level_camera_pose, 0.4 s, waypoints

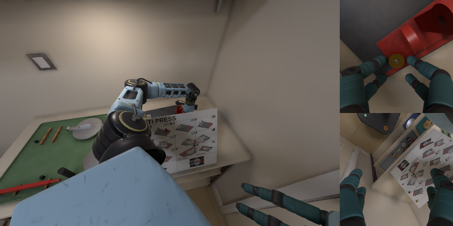R 196 282 1, -19 92 34, -82 -34 46, 112, tips 19 -66 131, 19 66 131, -19 66 131, -19 -66 131. L 121 584 524, 0 100 0, 31 0 95, 32, tips 19 25 131, 19 -24 131, -19 -25 131, -19 25 131. Base. Head 60 46. Camera 1439, 0 72 70, 100 0 0
R549570250481592534418466546112t500500500i500500500m500500500r500500500 L530646381500600500531500595032t500500500i500500500m500500500r500500500 B500500500 E500500

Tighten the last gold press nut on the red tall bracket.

L530646381500600500532500595025t500496500i500504500m500504500r500495500
